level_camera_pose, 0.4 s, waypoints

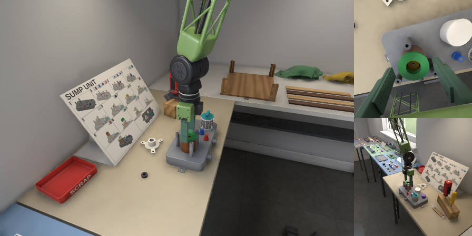R 32 439 590, 0 100 0, 34 0 94, 71. Camera 546, -1 53 85, 100 2 0
R508610397500600500534500594071

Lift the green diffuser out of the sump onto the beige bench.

R508612397
